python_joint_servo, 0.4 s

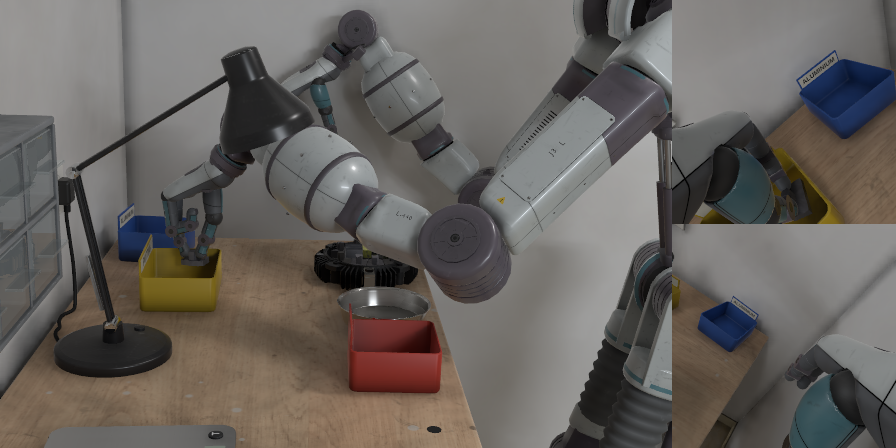R joints 33 11 11 116 17 -107 -9, 644 -321 207, 0 0 -100, 99 10 0, 119, tips 21 -14 152, 30 130 154, 6 130 155. L joints 48 20 -39 89 22 -78 30, 781 73 73, 0 0 -100, -99 12 0, 0, tips 21 -45 153, 24 -75 155, 9 -55 80. Torso joints 568. Base. Camera 396 1662 567, 8 -96 -27, -100 -9 3
right.servo_j([0.579, 0.188, 0.186, 2.019, 0.288, -1.868, -0.152])
right.gripper.move(0.119)
right.move_thumb(0.021, -0.014, 0.152)
right.move_index(0.030, 0.130, 0.154)
right.move_middle(0.006, 0.130, 0.155)
left.servo_j([0.829, 0.351, -0.678, 1.560, 0.386, -1.358, 0.526])
left.gripper.move(0.000)
left.move_thumb(0.021, -0.045, 0.153)
left.move_index(0.024, -0.075, 0.155)
left.move_middle(0.009, -0.055, 0.080)
torso.move(0.568)
base.move(0.000, 0.000, 0.000)

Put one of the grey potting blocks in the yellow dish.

left.servo_j([0.791, 0.345, -0.687, 1.523, 0.357, -1.286, 0.526])
left.move_thumb(0.022, -0.047, 0.153)
left.move_index(0.024, -0.074, 0.155)
left.move_middle(0.009, -0.055, 0.081)
